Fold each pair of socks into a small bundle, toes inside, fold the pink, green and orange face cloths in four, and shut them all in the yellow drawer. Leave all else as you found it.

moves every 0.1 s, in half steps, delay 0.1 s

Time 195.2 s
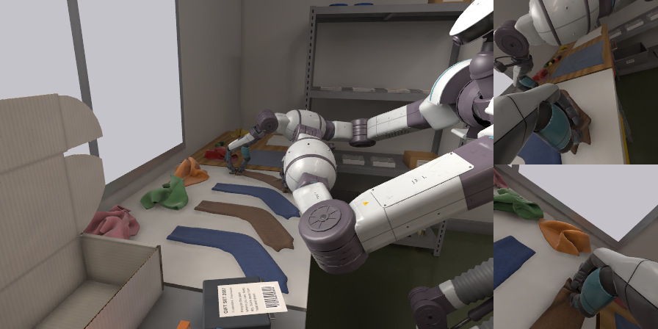C519 R494617578498600501403497524008t522546650i530572653m506577653e632577591 L547615526499600503531503405010t522455651i530427653m506423653e547586388

Rt501511497i500492498m500495499 Lt501490497i500507498m500505499
Rt501515495i500490497m500494499 Lt502484494i500511496m500507498
Rt501515495i499490497m500495499 Lt502486495i499510497m500506498
Rt501516494i499489496m500495499 Lt501489496i499508497m500505498
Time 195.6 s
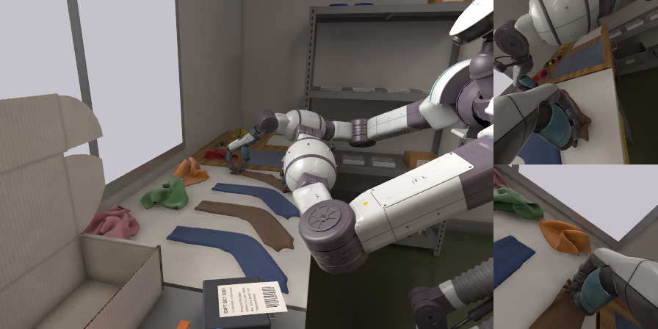C519 R494617578498600501403498524000t523550650i530570653m506571652e633577591 L547616526499600503531503405000t523445648i530432652m506429652e547586388

Rt501516494i499488496m500496499 Li499509497m500504499
Rt502517493i500486495m500496499 Lt502489496i500511496m500503500
hold
Rt502518493i500486495m500496499 Lt503488496i500512496m500502500
Lm500503500
Ri499485495 Lt503487495i500513495
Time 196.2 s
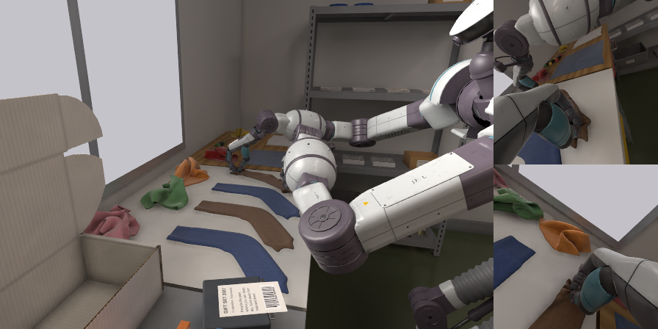C519 R494617578498600501403497524000t522550651i530569654m506568652e632577591 L547615526499600503531503405000t521444649i530432653m506434652e547586388

Rt502519493m500496499 Li500514495m501503499
Lt503486495
Ri500484494 Lm500503499
Rt502521492m500496499 Li499514494
Lt503485493m500503499
Ri500483493 Li498515494
Rt502522491m501496498
Ri499482493 Lt503485494
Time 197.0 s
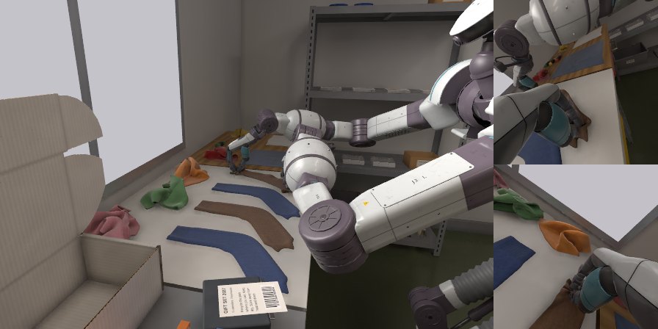C519 R494617578497600501403497524000t523551651i530569654m506566652e633577591 L547615526499600503531503405000t521444650i529432654m506436651e547586388

hold
R501502502 L498500501
R503490503m500496498 L502488501i500516494m500503499
R507472504 L505470503t503484493
R509450504 L511450503
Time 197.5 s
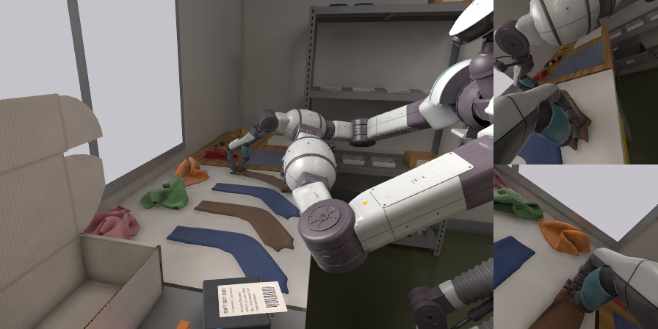C519 R495613579498600501403498524000t522550652i529569654m506565652e633576592 L547612526499600503531503405000t521444650i530433654m506437652e546585388

R513434501 L513438501i499516493
R512428499 L514430498
R511428495 L509428496t503483493e480460509
R508426490 L510426489
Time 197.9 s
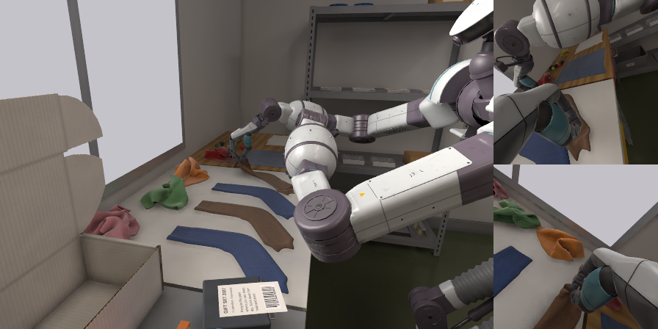C519 R497601578497600501403497524000t522551652i529569654m506565652e633571594 L550600526499600503531503405000t521444650i528432654m506437652e543579391

R506424482 L506422482
R504420474e480470503 L504422474i501517493m500503499
R502424468 L500424469t503490496i501512496m500501500
R501432465 L499434465t501497499i501507498m500499501
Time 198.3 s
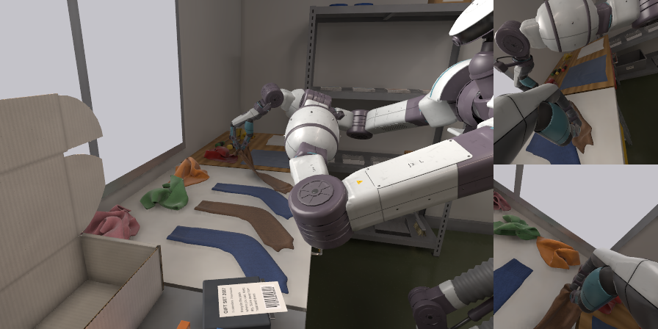C519 R498584573497600500403497524000t522551652i529569654m506565652e630566595 L550582520499600503531503405000t521444650i531433654m506436652e540571389

R501446463 L501444463t500505501i499502500m500497502
R500460461 L500460461t500506501i500501500m500497502
R499472457 L499474457t500505501i499500500
R499484451 L498484451
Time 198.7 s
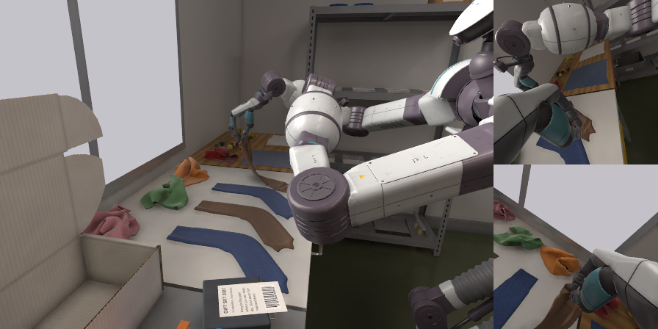C519 R498576565497600500403497524000t522551652i529569654m506565652e625564594 L550575512499600503531503405000t521450652i530433655m506433654e538567384

R497488443 L496488445t501491497i500507497m500503498
R495490435 L494490437t503481493i500513495m500506497e503490439
R494490429 L492490432t503478491i499515494m501507497
R494492423 L491492428t502487495i499509496m501503499
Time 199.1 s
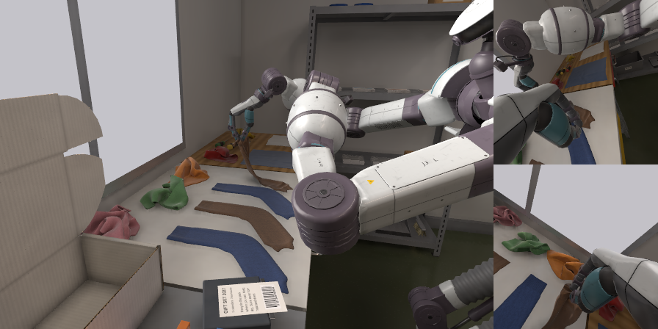C519 R497574553497600500403497524000t522551652i529569654m506565652e620565590 L549573501499600503531503405000t521446650i531435654m506437652e539566372

R494494423e461502477 L493494425t501496498i499504498m500499500
R494494421e460502475 L491494426t500503500i500499500m500497501
R492494422e457502472 L491496426t500505501i500498501m499497501
R492496422 L491498428m500498501
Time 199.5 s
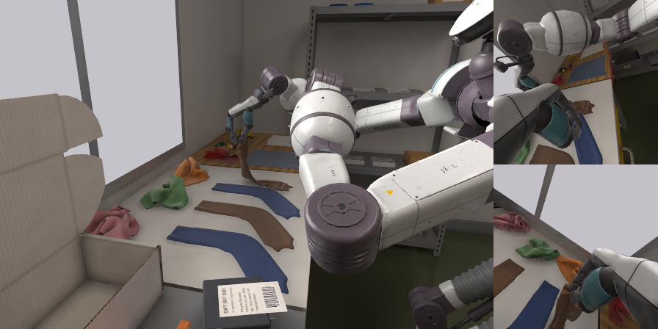C519 R495573538497600500403497524000t522551652i529569654m506565652e612566585 L548572486499600503531503405000t520449651i531433654m506434653e542566357

R491500426 L491502428
R492506430 L490504430t500506502m500500501
R490508432 L490508432t500502501i500502500m500502500
R490514432 L489514435t500500501i500503500m500502500
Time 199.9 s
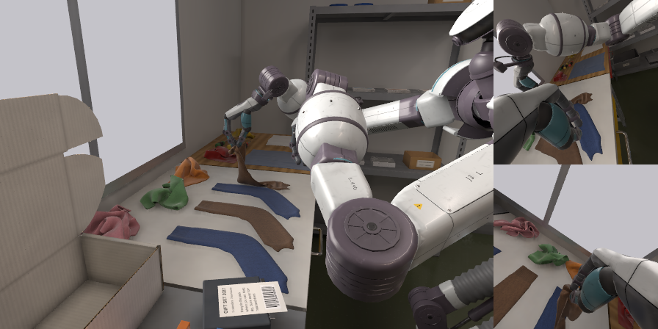C519 R493574523498600500403498524000t522551652i529569655m506565652e604568578 L546573472499600503531503405000t521454652i531432655m506434654e547566342

R489514435 L490516437
R492514446e475506476 L493514448t500498501
R495510464e483500484 L495510464t500497501
R498504484 Lt501498499i499503499
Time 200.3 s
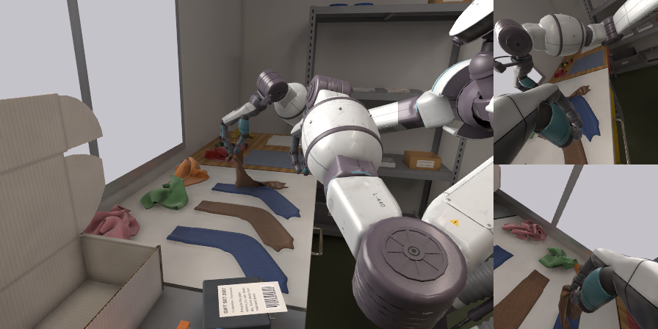C519 R491576512498600501403498524000t522551652i529569655m506565652e599570573 L544575462499600503531503405000t521451654i531435655m506435654e553566331

L499502496t502487495i499510496m500504498
Lt503478491i499516493m500508497
Lt503483494i499512495m500505498
Lt502492497i499506498m500501500
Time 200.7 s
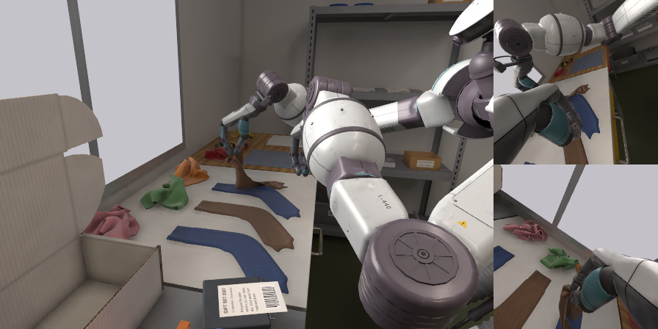C519 R491577512498600500403498524000t522551652i529569655m506565652e598570573 L544575461499600502531503405000t521448652i531437654m506439653e554566330

Lt501500500i499501500m500498501
R500498500 L499500498t500501500i500501500
R505486505501500504500 L496500485t500502500i500499500m500498501
R511470510503500510500 L488500464t500502500i500498500m500497501
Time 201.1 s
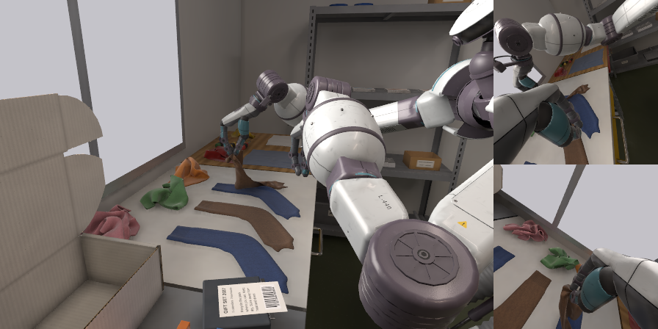C519 R491576512497600501403497524000t522551652i529569655m506565652e599569573 L544575460499600502531502405000t520450652i530435655m506437654e554566329

R520450511504500515500 L480502441t500506500i500493500m500493500
R524438512505500519500 L476502426t501503500i500496500m500496500
R526430514506500521500 L472502418t501504500i500494500m500494500
R528430511506500521500 L470504417i500497500
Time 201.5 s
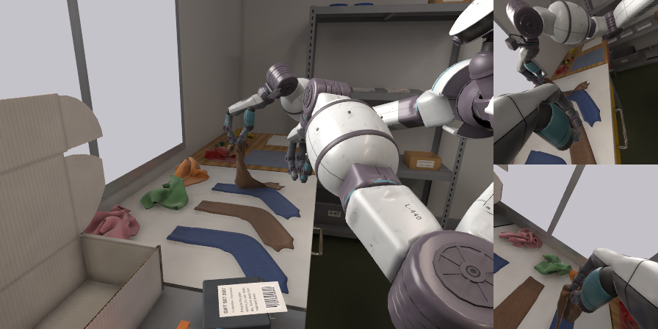C519 R495564515484599504404484523000t522551651i529569655m506565652e602567577 L539576447499600502531503405004t521455652i530430655m506431654e562564316

R529432509506500521500e521480525 L469506419t500505501i500494500m500494500
R528434505504500524500e518478522 L469508419t500503501i500498500m500497500
R528432503504500524500 L469508421t500504501i500496500m500495500
R529432499504500524500 L471510421t501501500i500499500m500499500
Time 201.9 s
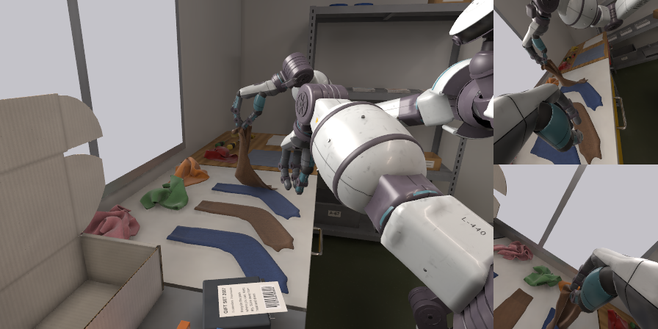C519 R500550516469595507408468523000t522551651i529569655m506565652e606564582 L533577430499600503531503405013t521459653i530425655m506425654e574559302

R530428494507500525500 L469516419t501504500i500496500m500496500
R530426490508500529500 L466524416500500500500t500501500i499499500m500499500e561466443
R532422488508498531500 L462534411t500504500i499496500m500496500
R534420487507498533500e512484515 L459540405t500501500i500499500m500499500
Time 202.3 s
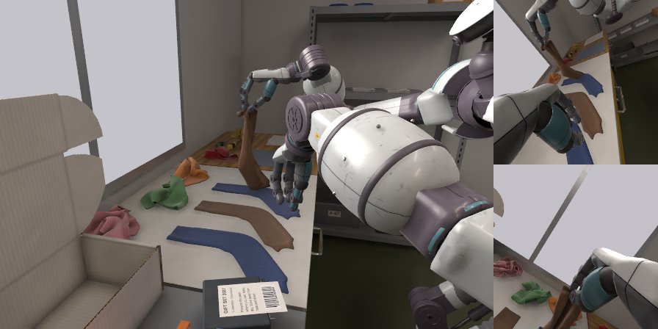C519 R505535514451586512416449520000t522551651i529569655m506565652e609561585 L526581414499600503531503405019t521462653i530422655m506422654e586553291

R535422483507496533500e512486513 L460548409t500504500i500496500m500496500
R534426479507496533500e509490510 L461548415t500501500i500499500m500499500
R532434479508496529500e503492505 L465544429500500500500t500504500i500496500m500496500
R529448478507496525500e501496504 L472538441t500501500i500499500m500499500
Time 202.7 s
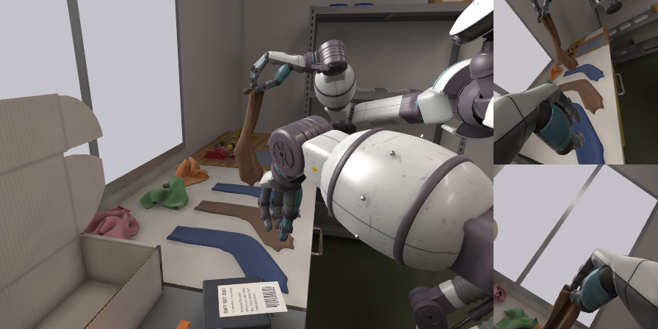C519 R511519511432572514429431515000t522551651i529569655m506565652e610559587 L519591397499600503530503405025t521465653i530419655m505419654e596548284

R527462476503496518500e498498499 L482524461t500504500i500496500m500496500
R524474475501498512500e493498496 L491512480t500507500i500494500m500494500
R523484469502498508500 L496504493t500509500i500491500m500491500
R518492460501498504500
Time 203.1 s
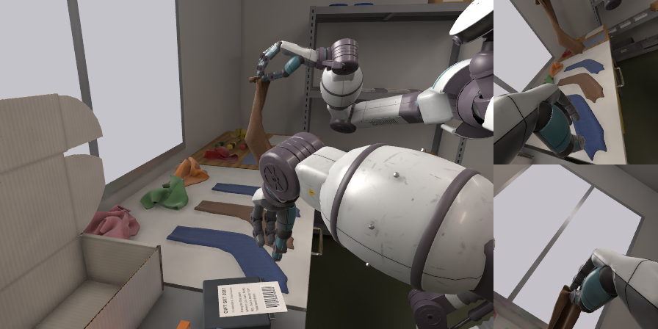C519 R516512506425565514436424512000t522551651i529569655m506565652e609558586 L516594391499600503530503405039t521472653i530412655m505412654e598547282

R515492448501496502500
R513492441501496502500
R512494435501496504500e451494461
R511494431e443492455
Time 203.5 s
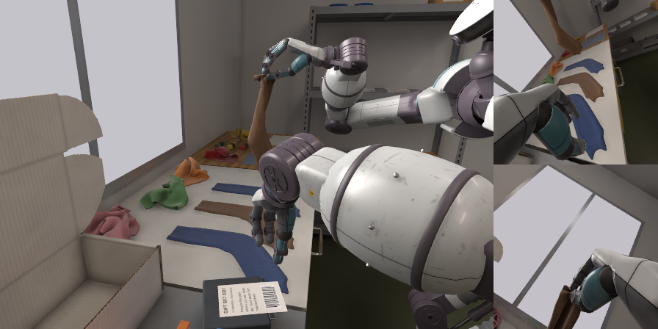C519 R519511492423563512438422510000t522551651i529569655m506565652e600558579 L516594391499600502530503405046t521475653i530409655m505409654e598547282

R508494430501498502500e441492449
R508494428e440492445
R506496430501498502500e446490444
R507498432e447492446
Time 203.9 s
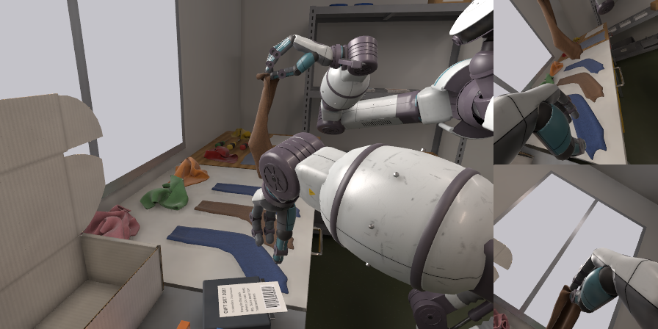C519 R520510478423562512439422509000t522551651i529569655m506565652e589556569 L516594391499600502531503405046t521475653i530409655m505409654e598547282

R506500436500498500500e451492447
R505498441e455490448
R504500445e463490452
R505498449
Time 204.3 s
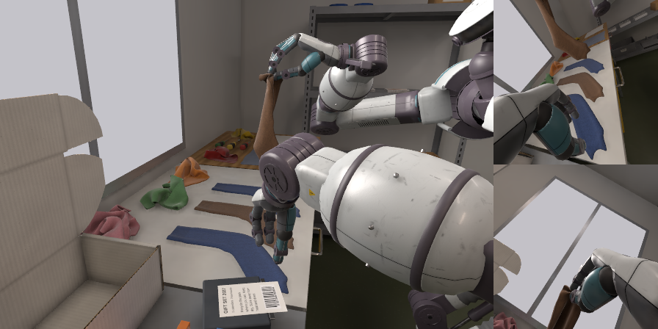C519 R521510468422562511439422509000t522551651i529569655m506565652e580555558 L516594391499600502530503405046t521475653i530409655m505409654e598547282

R506500451
R504500453
R504502453
R504502453e472488458
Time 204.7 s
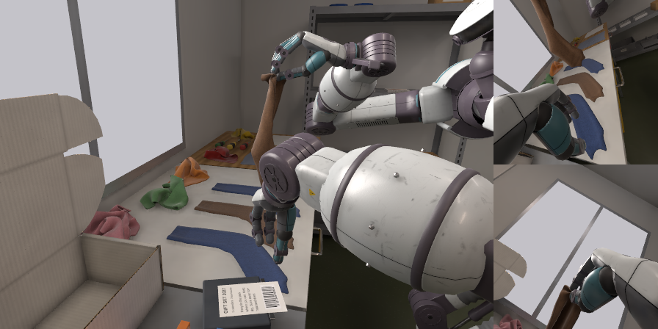C519 R522510458423562511438422509000t522551651i529569655m506565652e573553549 L516594391499600502530503405046t521475653i530409655m505409654e598547282

R503500456e475486459
R503500456e476488463
R503502456
R501504458
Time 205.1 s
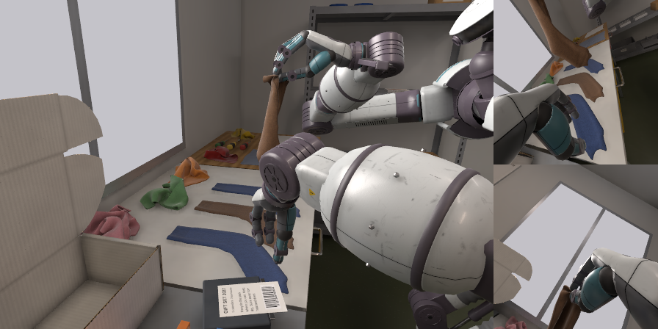C519 R522510448423562511438422509000t522551651i529569655m506565652e568551541 L516594391499600502530503405046t521475653i530409655m505409654e598547282

R501504458
R501504463
R501502471
R500502477
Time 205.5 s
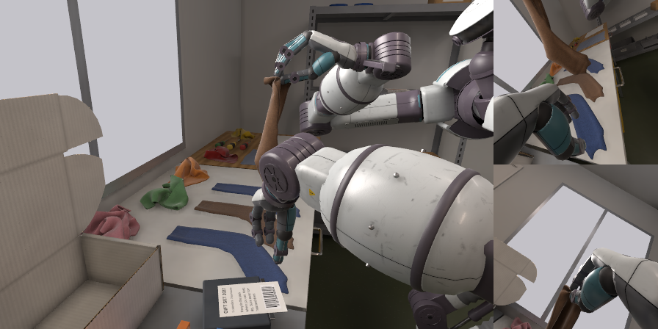C519 R522511441423562511438422509000t522551651i529569655m506565652e565551533 L516594391499600502530503405046t521475653i530409655m505409654e598547282

hold
hold
hold
R500500500
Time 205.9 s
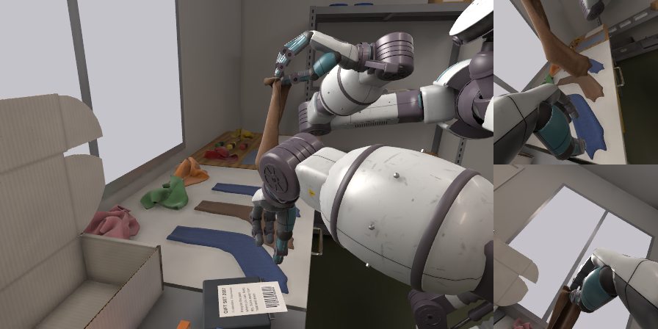C519 R522511440423562511438422509000t522551651i529569655m506565652e565551532 L516594391499600503530503405046t521475653i530409655m505409654e598547282

hold
hold
hold
hold
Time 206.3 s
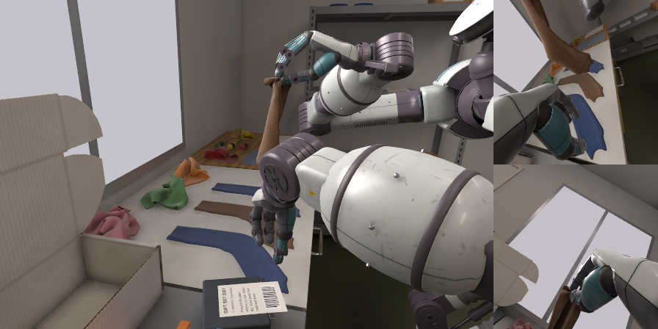C519 R522511440423562511438422509000t522551651i529569655m506565652e565551532 L516594391499600503531503405046t521475653i530409655m505409654e598547282

hold
hold
hold
hold
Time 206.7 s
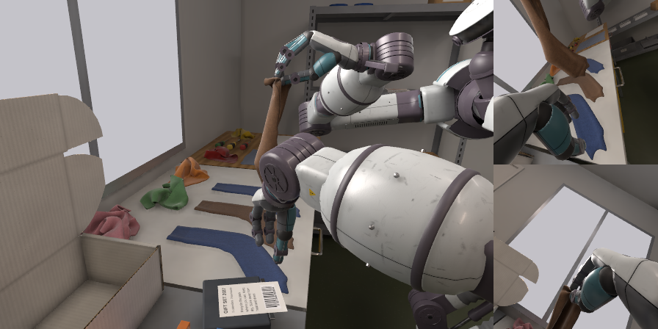C519 R522511440422562511438422509000t522551651i529569655m506565652e565551532 L516594391499600503531503405046t521475653i530409655m505409654e598547282

hold
hold
hold
hold
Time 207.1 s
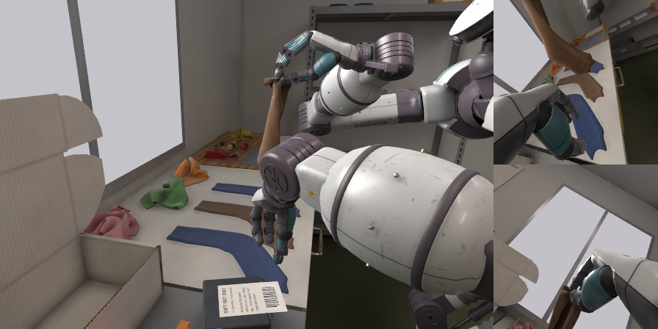C519 R522511440422562511438422509000t522551651i529569655m506565652e565551532 L516594391499600503531503405046t521475653i530409655m505409654e598547282

hold
hold
hold
hold
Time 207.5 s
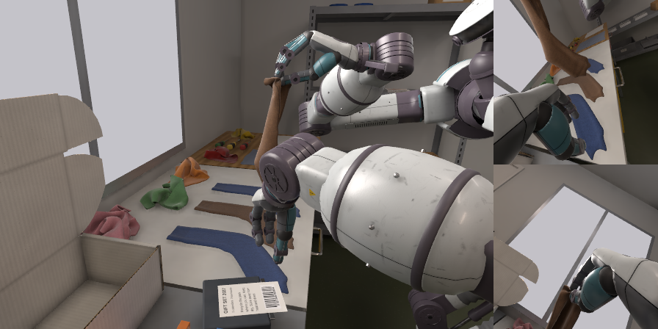C519 R522511440422562511438422509000t522551651i529569655m506565652e565551532 L516594391499600503531503405046t521475653i530409655m505409654e598547282

R486500504e503496510 L503492510500502506500
R473500509e506498517 L505484519495504514500t500502500i500499500m500499500
R458500515e509502520 L511474532493508522500t500503500i500498500m500498500
R453500518e510506524 L513470540491510527500t500501500i500499500m500499500
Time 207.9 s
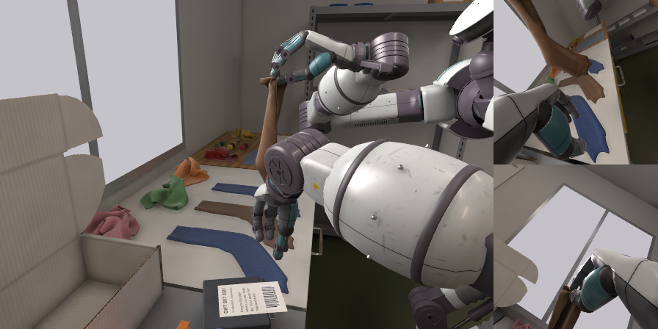C519 R518511441423562511438422509000t522551651i529569655m506565652e566551534 L516591394491600500528503404048t521476653i530408655m505408654e597547283

R449500520e510506524 L512468544491510529500t501503500i500497500m500497500
R451498519e510506522 L510468547491510529500t501501500i500499500m500499500
R455500516e509506520 L508470547491510529500t500504500i500496500m500496500
R457500516e509504518 L508474547493510527500t500501500i500499500m500499500
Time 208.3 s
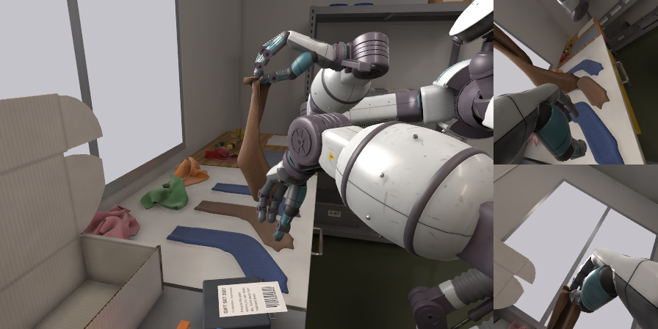C519 R507511446423562512438422509000t522551651i529569655m506565652e567551538 L518584404469595495520501402054t521479653i530404655m505404654e594548285

R462500514 L509478549493510527500t500504500i500496500m500496500
R468500512 L509482551494508526500t500501500i500499500m500499500
R473500509 L507484552494508526500t500505500i500496500m500496500
R477500508 L507486550494508526500
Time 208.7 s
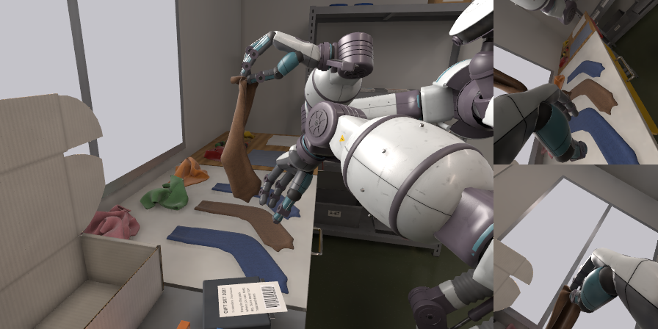C519 R501511448423562511438422509000t522551651i529569655m506565652e569552540 L519580413454588493515500401059t521481653i530402655m505402654e588553289

R483500506 L507488552496508526500t500503500
R487500507 L506490554496506526500
R489500505 L505492557496506526500
R489500505 L503492557496506526500
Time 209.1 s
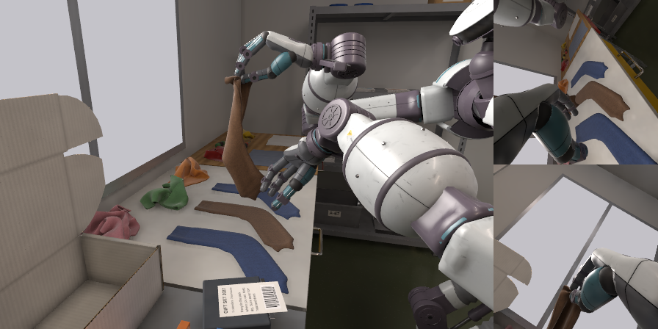C519 R498511449423562511438422509000t522551651i529569655m506565652e569553541 L519578424439579493510500401064t521484653i530400655m505400654e581560296

R489500505 L501494558498506523500
R491500504e502496508 L499494560498506523500e463536547
R491500504e502494508 L500494562498506523500
R493500504 L500496562498506523500
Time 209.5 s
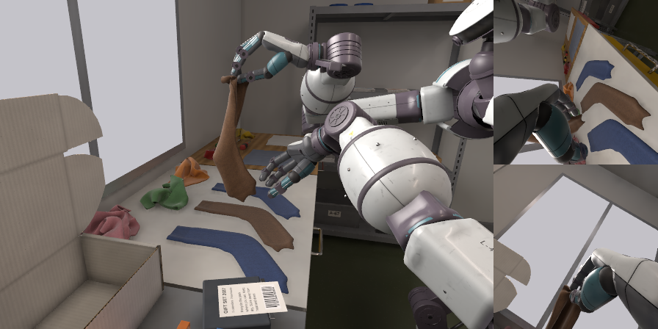C519 R496511450423562511438422509000t522551651i529569655m506565652e569552542 L518576436427568495506499400064t521484653i530400655m505400654e574567306

R495500503 L498498563500504523500
L496500563500504523500
R498500501 L497500552501504518500
L499500537501504512500
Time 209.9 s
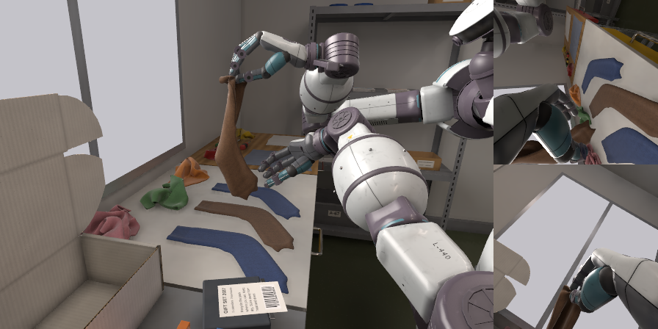C519 R495511451423562511438422509000t522551651i529569655m506565652e570552543 L517575448418556497503500400064t521484653i530400655m505400654e568576317

L501500518
L502502506501500502500
hold
L500500500
